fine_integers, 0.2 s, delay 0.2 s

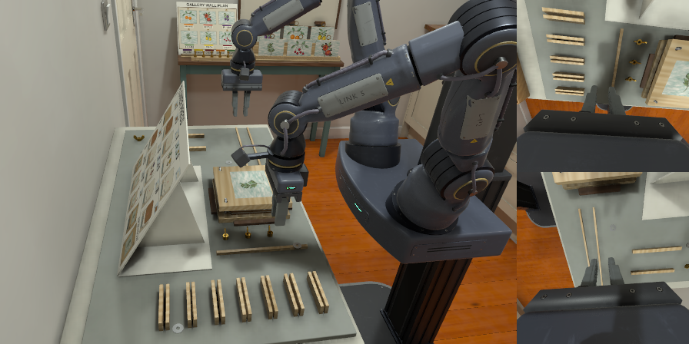R 444 -270 160, 0 0 -100, 100 1 0, 20. L 431 205 144, 0 0 -100, 1 -100 0, 20. Base. Camera 619 835 656, -18 -83 -53, -98 17 7
44404,-26951,16032,22101,22269,-18,1974,43068,20451,14431,31371,125,-10,2044,0,0,0

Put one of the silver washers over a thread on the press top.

44410,-26959,16026,22102,22270,-17,1974,37601,17340,7299,31380,46,-25,3144,-11,5,0
